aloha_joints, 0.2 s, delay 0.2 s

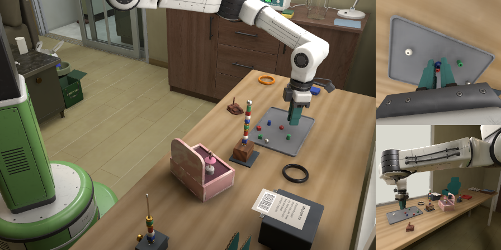R joints 5 82 105 63 -89 -73 136, 776 -371 810, 0 0 -100, -44 -90 0, 15. Torso joints 394. Base. Camera 60 -1052 1413, 36 75 -56, 90 -43 0
[0.086, 1.429, 1.838, 1.106, -1.560, -1.269, 2.382, 0.16, 0.394, 0.000, 0.000, 0.000]

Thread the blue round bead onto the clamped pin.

[0.148, 1.513, 1.794, 1.267, -1.583, -1.341, 2.175, 0.12, 0.395, 0.000, 0.000, 0.000]
